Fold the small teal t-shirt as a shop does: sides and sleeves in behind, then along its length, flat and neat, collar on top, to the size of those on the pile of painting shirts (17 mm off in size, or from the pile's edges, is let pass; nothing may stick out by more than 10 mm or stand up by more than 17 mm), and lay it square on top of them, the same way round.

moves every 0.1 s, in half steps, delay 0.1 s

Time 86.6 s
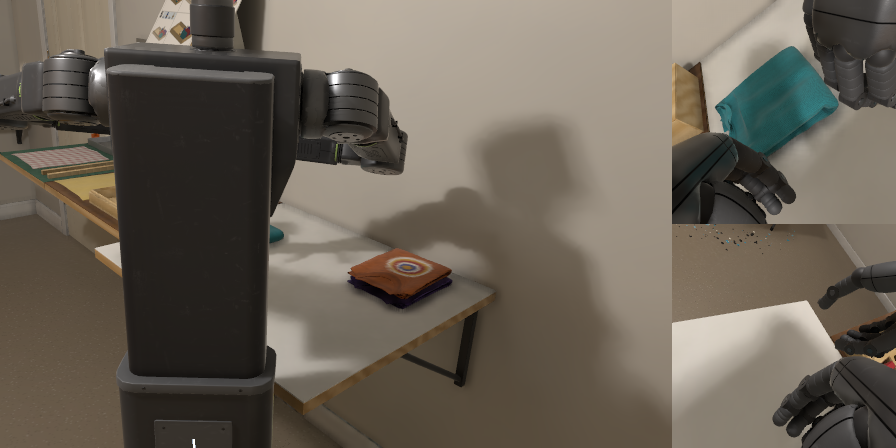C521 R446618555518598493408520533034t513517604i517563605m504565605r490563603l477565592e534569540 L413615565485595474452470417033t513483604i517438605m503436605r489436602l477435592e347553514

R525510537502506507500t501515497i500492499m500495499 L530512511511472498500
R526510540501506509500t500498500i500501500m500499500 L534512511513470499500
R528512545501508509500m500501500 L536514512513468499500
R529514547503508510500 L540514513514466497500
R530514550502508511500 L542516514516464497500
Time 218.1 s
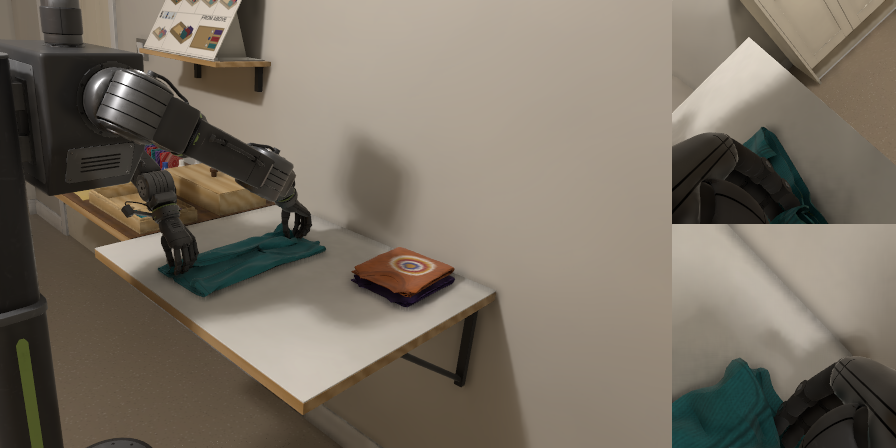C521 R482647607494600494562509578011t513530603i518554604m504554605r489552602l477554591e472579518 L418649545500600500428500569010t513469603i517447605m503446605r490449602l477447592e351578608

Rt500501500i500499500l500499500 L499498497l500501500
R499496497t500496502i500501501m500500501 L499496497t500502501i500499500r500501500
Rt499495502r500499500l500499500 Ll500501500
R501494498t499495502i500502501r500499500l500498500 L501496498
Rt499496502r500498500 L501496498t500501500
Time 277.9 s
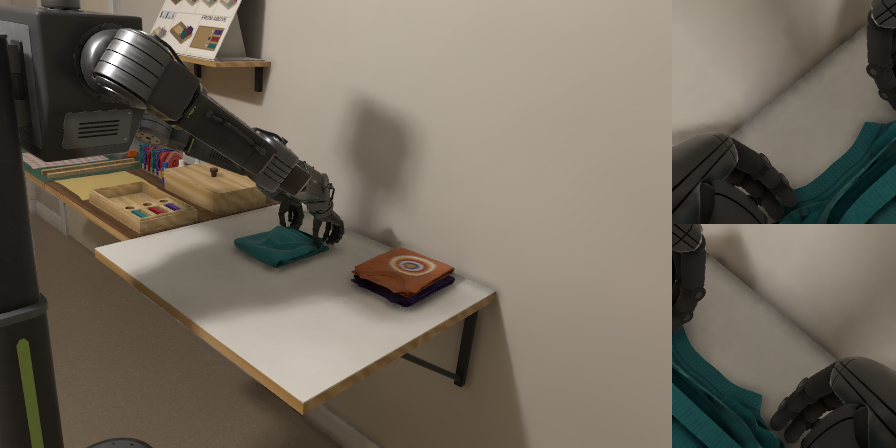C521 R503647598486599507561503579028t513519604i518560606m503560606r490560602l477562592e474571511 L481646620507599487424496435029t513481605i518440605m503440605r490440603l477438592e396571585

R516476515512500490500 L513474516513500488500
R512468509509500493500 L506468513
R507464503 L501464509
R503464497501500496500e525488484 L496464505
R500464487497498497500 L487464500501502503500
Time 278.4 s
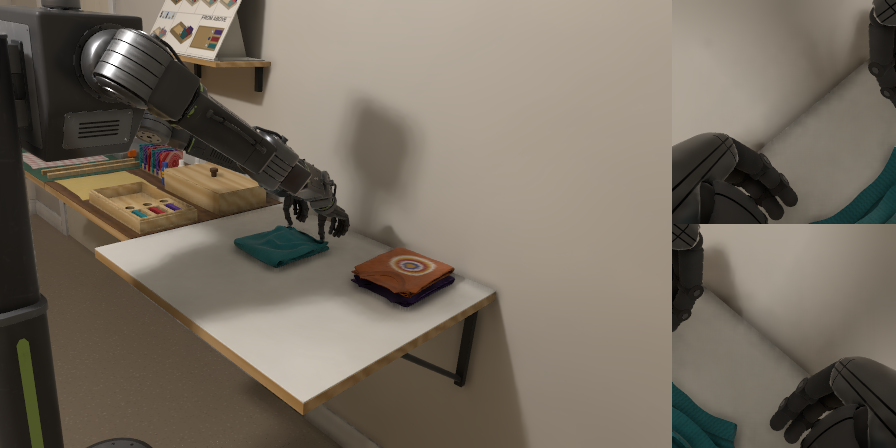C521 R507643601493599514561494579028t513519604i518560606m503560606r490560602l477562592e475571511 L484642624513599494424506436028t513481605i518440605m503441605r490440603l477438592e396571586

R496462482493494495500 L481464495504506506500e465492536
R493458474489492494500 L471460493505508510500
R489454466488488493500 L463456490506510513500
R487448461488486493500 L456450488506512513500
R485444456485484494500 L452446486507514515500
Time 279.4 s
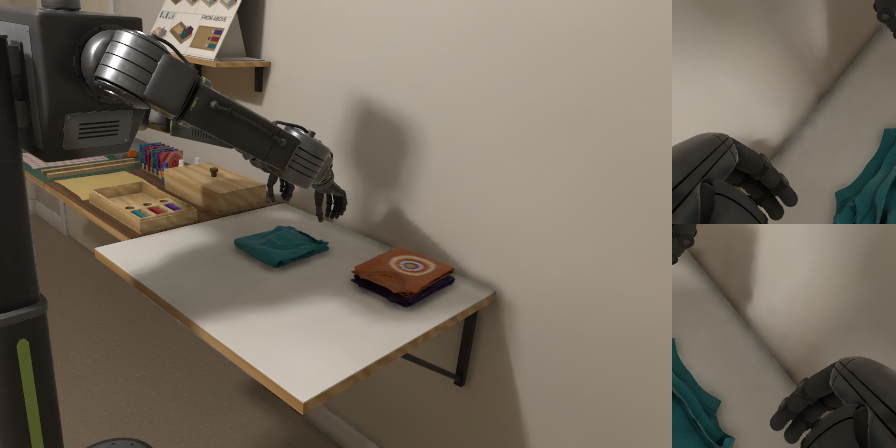C521 R504625589500600500549500587028t513519604i518560606m503560606r490560602l477562592e490564494 L470625621500600500415500447028t513481605i518440605m503441605r490440603l477438592e376566602

R467458434493482502500 L434458465497518507500
R468464437494484504500 L438464466496518505500
R469468439496484505500 L440468467494516504500e447478523
R471472446498486506500 L447472469495514502500
R475476454498488506500 L455476472495512502500
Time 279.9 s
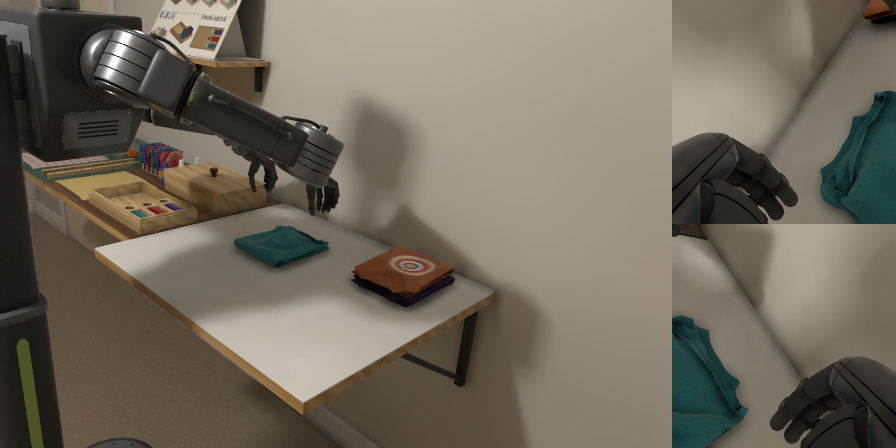C521 R498617577500600496539503592028t513519604i518560606m503560606r490560602l477562592e496560482 L458617615496600500410497457028t513481605i518440605m503441605r490440603l477438592e363563607

R482484468 L468484482
L481490488497506501500
hold
hold
hold
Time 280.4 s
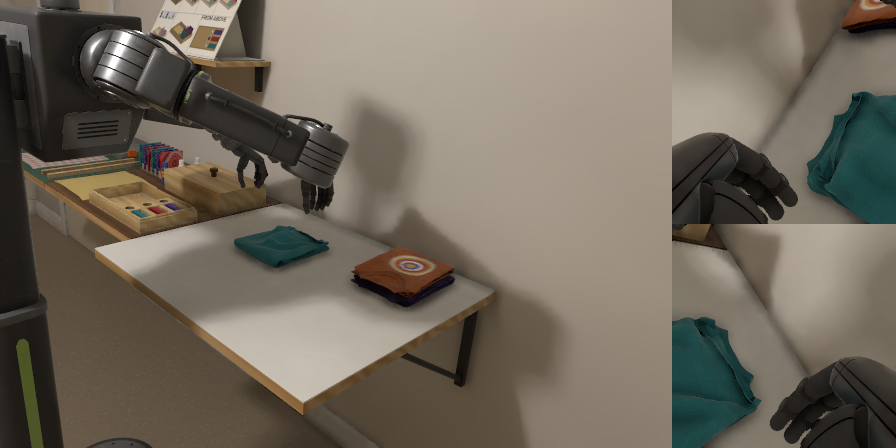C521 R495614571498600495534505594028t513519604i518560606m503560606r490560602l477562592e498558476 L452614612495600498408495462028t513481605i518440605m503441605r490440603l477438592e358561609

hold
hold
hold
L500500500
hold
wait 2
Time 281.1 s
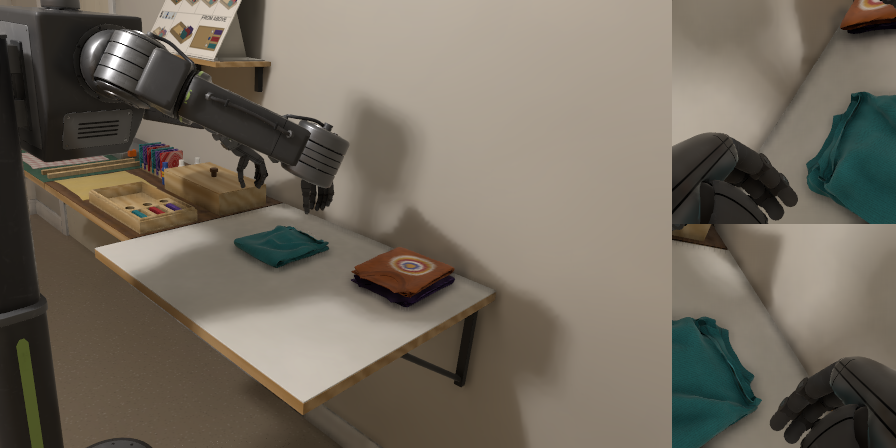C521 R495614571498600495534505594028t513519604i518560606m503560606r490560602l477562592e498558476 L452615612495600498408495462028t513481605i518440605m503441605r490440603l477438592e358561609

L499498497
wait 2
R500498506500502500500t500498500i500501500m500501500r500501500l500501500 L508498501500496500500t500505500i500495500m500494500r500495500l500495500
R504496517501506503500 L516496504498494499500t500510500i500490500m500490500r500490500l500491500
R507496528500508504500 L526494505496490499500m500491500l500491500
R510494536502512505500 L531494508495488496500
R512494543502514505500 L538494508495486496500
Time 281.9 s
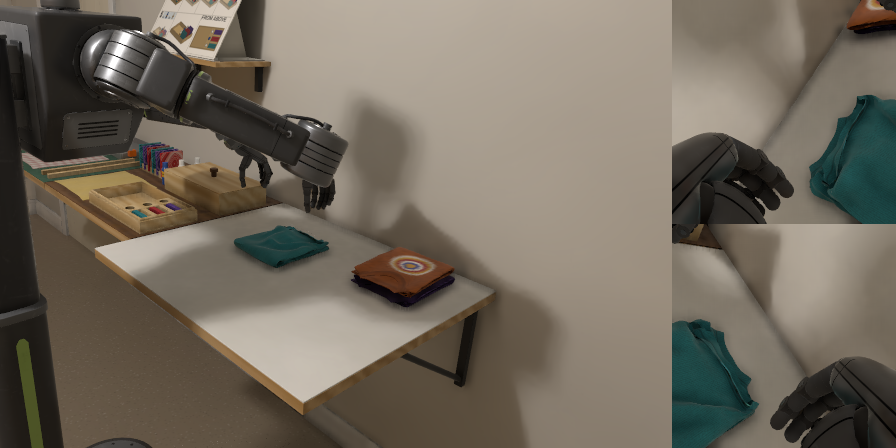C521 R496614573496600495537506593031t513517604i518561606m503561606r490561602l477563592e497558478 L455614612496600496409494459046t513490605i518431605m503431605r490431603l477429592e360561609

R513492545504516506500 L541494509495484496500
R513492550503516508500 L546494509495484496500
R514492552503518508500 L547492511493482495500
R514492552503518508500 L549492512493482495500
R514492552502518507500 L549492512493482495500
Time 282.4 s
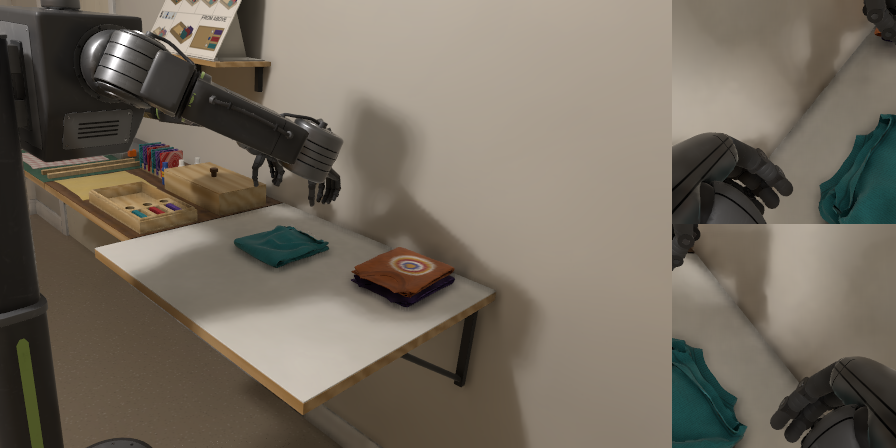C521 R499613583491600498546506588031t513517604i518561606m503561606r490561602l477563592e495559487 L464613614499600492414495450048t513491605i518430605m503431605r490430603l477428592e367562607

R515492551502518507500 L548492509493482495500
R513492550502518507500 L546492509495482496500
R514492548504518506500 L543492510495482496500
R511494545504516506500 L540492508495484496500
R509494538502514505500 L536494507495486496500
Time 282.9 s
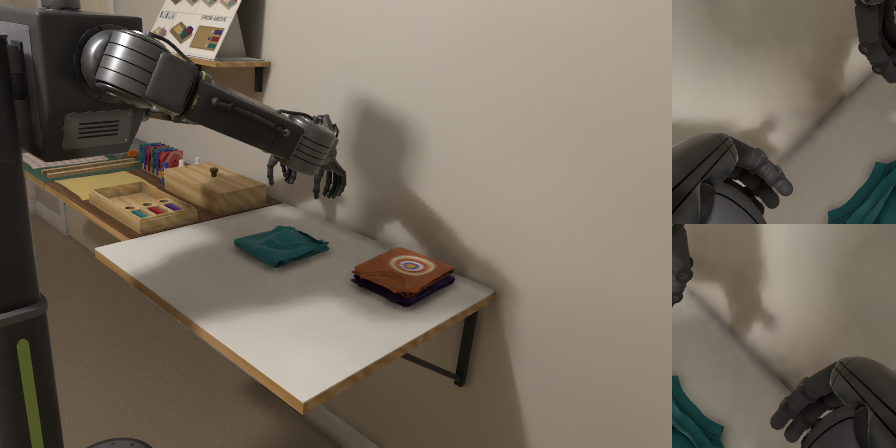C521 R502612593485599500556508582031t513517604i518561606m503561606r490561602l477563592e492559497 L473612617502599487420494440048t513491605i518430605m503431605r490430603l477428592e377562604

R508494531502512505500 L529494507497488497500
R505494521 L518496504
hold
L503498499
R498498499 L501498498501500498500
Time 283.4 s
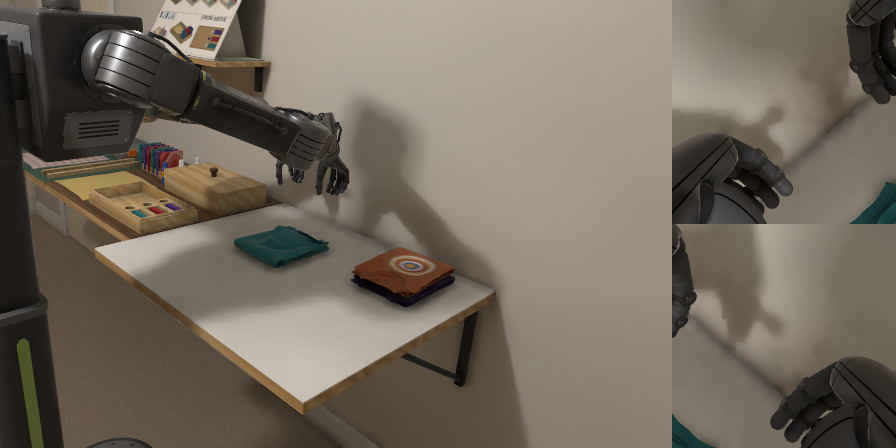C521 R503611599482598502561509579031t513517604i518561606m503561606r490561602l477563592e488558504 L478611618505599485424494435048t513491605i518430605m503431605r490430603l477428592e382562602

L499498497
hold
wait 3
R499502497 L498502499
R499512497e500506504 L498512499e506508500
R497528497e500524504 L499528497e506524500
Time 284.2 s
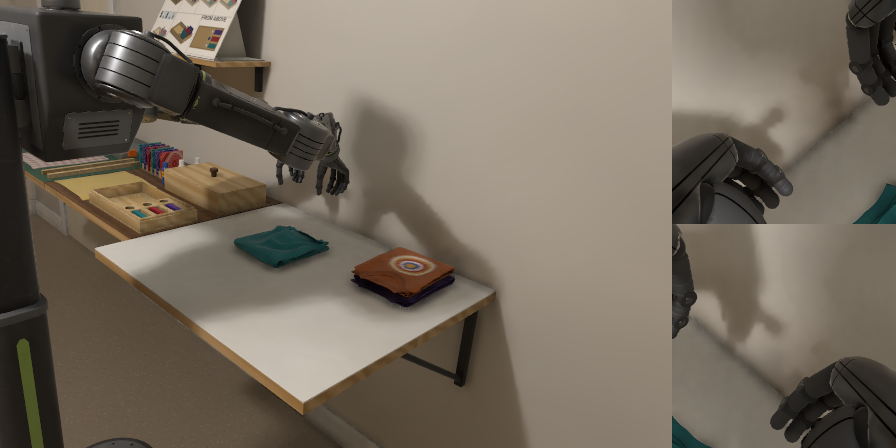C521 R503612599482598503561509579031t513517604i518561606m503561606r490561602l477563592e488558504 L478612618505599486424495435048t513491605i518430605m503431605r490430603l477428592e382562602

R499546497e500540506 L499546497e504542500
R498562499e495556507 L499562497e506556496
R498566499e495560507 L498566499e506560496
R496564499e496562505 L498564499e506560496
R497558497e497560503 L497558497e505558498
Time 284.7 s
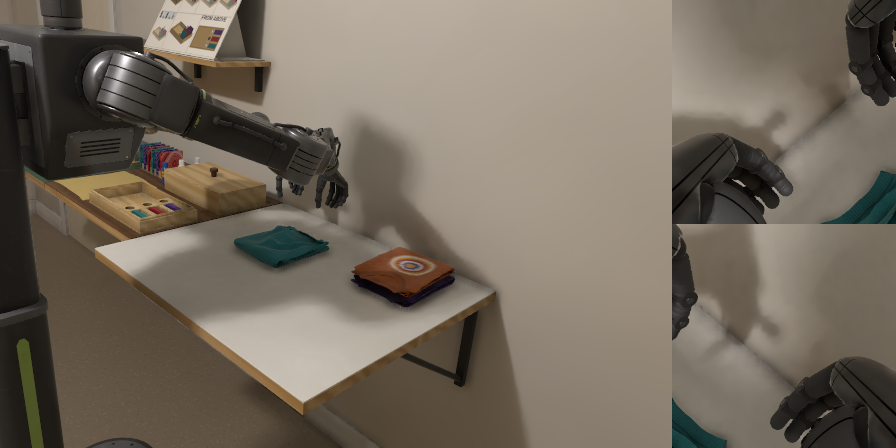C521 R503622599482598502561509579031t513517604i518561606m503561606r490561602l477563592e488565504 L479622618505599485424495435048t513491605i518430605m503431605r490430603l477428592e383569602

R499554497e497558503 L497554497e505556498
R499554497e496556505 L497554497e505556498
R499552497e498554506 L498550499e505554498
R498552499e498554506 L498550499e505554498
R498550499e499554504 L498550499e504554500
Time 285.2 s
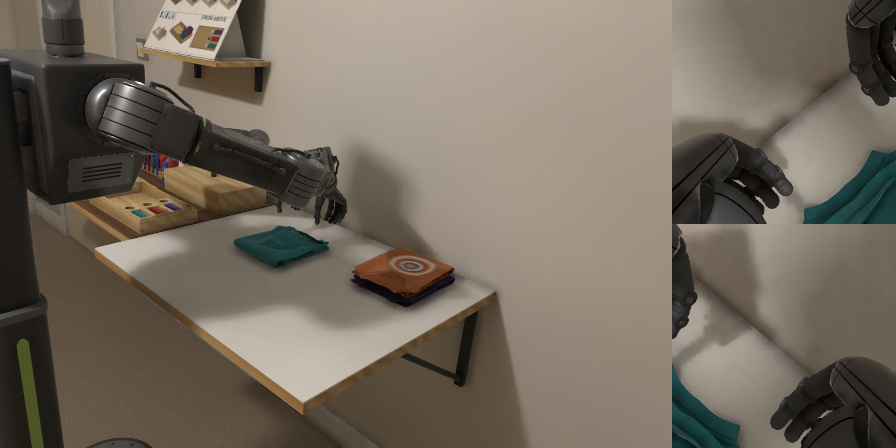C521 R503633599482598502561509579031t513517604i518561606m503561606r490561602l477563592e488577504 L478633618505599486424495435048t513491605i518430605m503431605r490430603l477428592e383580602

R499544497e501552503 L499546497e504552501
R499532497e501542503 L499532497e504542501
hold
hold
hold
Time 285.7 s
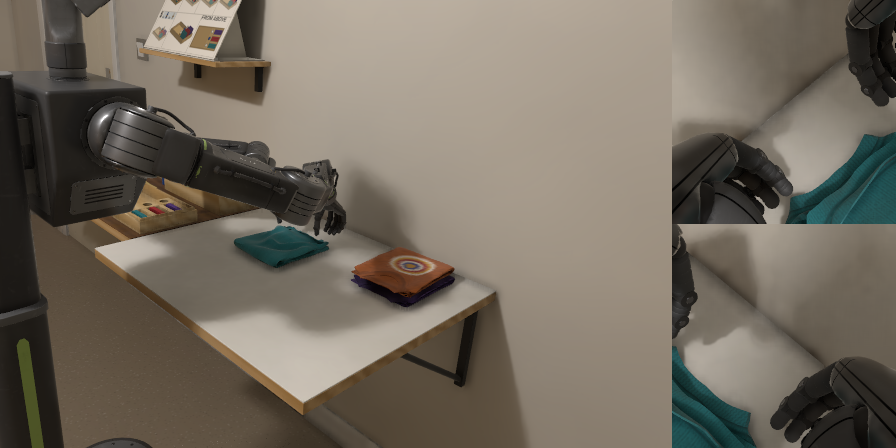C521 R503640599482598503561509579031t513517604i518561606m503561606r490561602l477563592e489586504 L479640618505599486424495435048t513491605i518430605m503431605r490430603l477428592e383589602

hold
R498506499501500498500 L498510499
R498514499 L498518499
R498522499 L497528501501500498500
R498528499501500498500 L497532501
R500528500501500496500 L497534501503500499500
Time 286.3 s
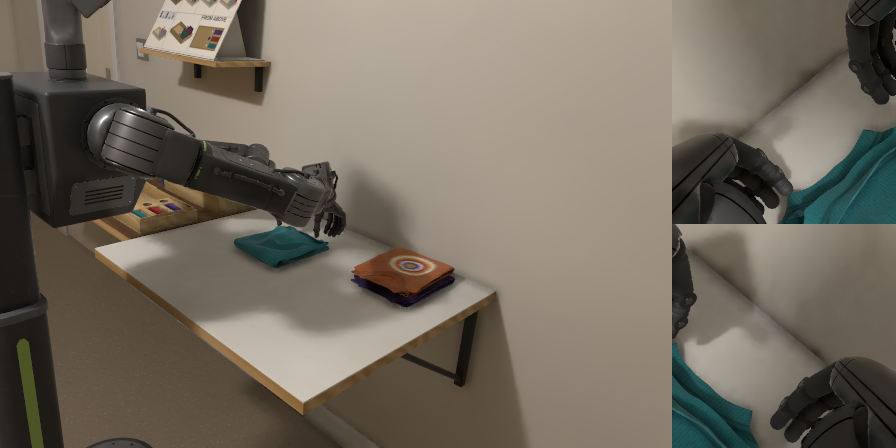C521 R503642599483599503561508579031t513517604i518561606m503561606r490561602l477563592e488587504 L478642618505599486424495435048t513491605i518430605m503431605r490430603l477428592e383591602

R500524500 L500530500503500499500
R502518501501500498500 L503522503
R502512501500500500500 L507514509
R501510503497500501500 L511506515500500500500
R501508503497500503500 L515504516
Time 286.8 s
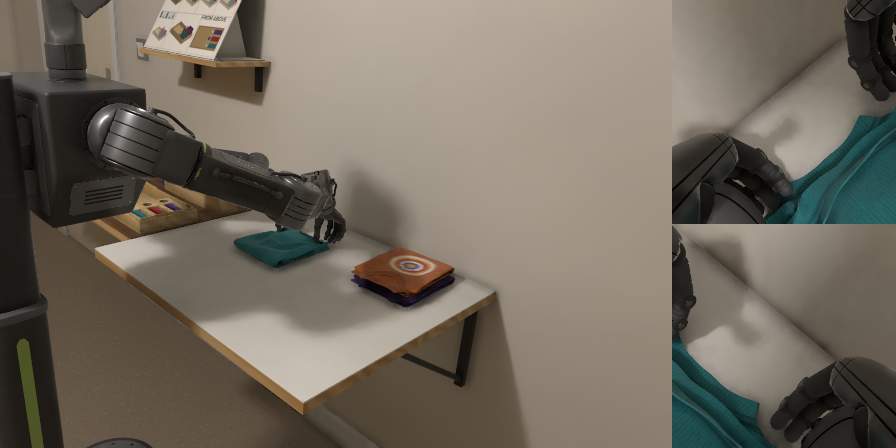C521 R504646599484599503561507579031t513517604i518561606m503561606r490561602l477563592e487589505 L479648619506599487424496435048t513491605i518430605m503431605r490430603l477428592e384593600

R501508503497500503500 L518502515
R504508501 L516504515497500501500
R502508501 L511506511
R501510503 L506508507497500503500
R499512502 L503510503
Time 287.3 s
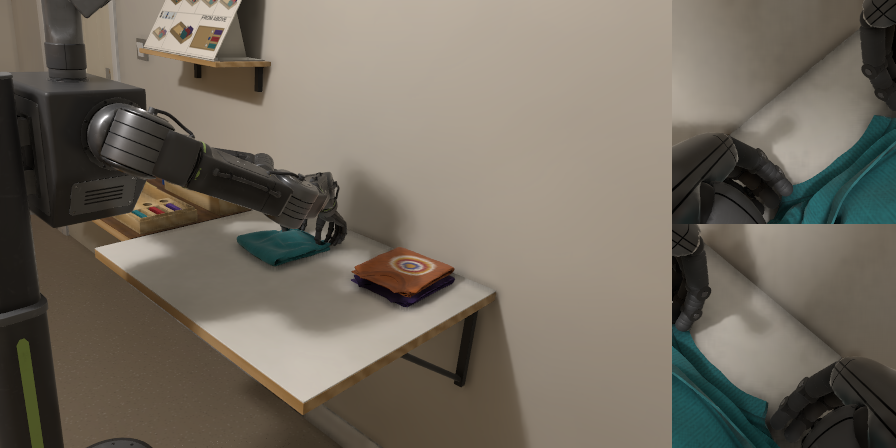C521 R504648600483598501561510579031t513517604i518561606m503561606r490561602l477563592e485589507 L482649622505599485424494436049t513492605i518430605m503431605r490430603l477428592e389592598

R500512500 L503512503497500503500
R500510500 Lt499498500
Rt500501500
Lt499496500
L498506499
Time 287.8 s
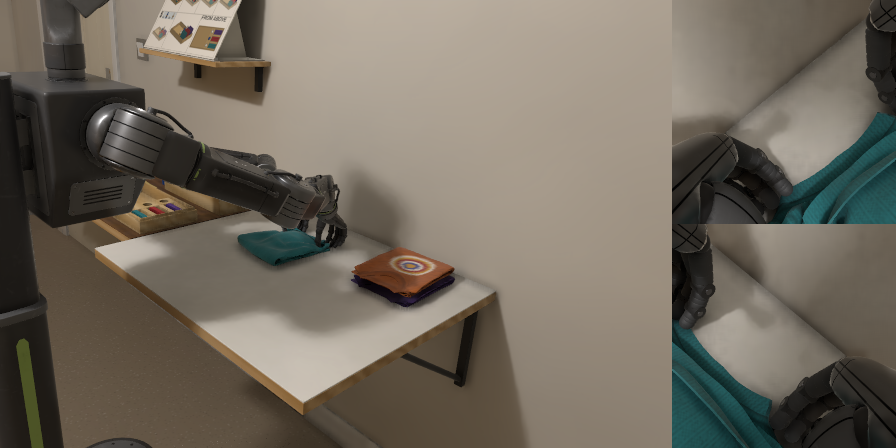C521 R505650600483598501561510579032t513517604i518561606m503561606r490561602l477563592e484589509 L483650623504599483424492436050t513494604i518430605m503431605r490430603l477428592e392591596

Rt500502500 Lt499495500
Lm500499501
Lt499494500
Lm500498501
Rt500503500 Lt499494500
hold
hold
Rt500503500
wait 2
Rt500503500 L498502499m500497501
L496496499
Rt500504500 L498488499
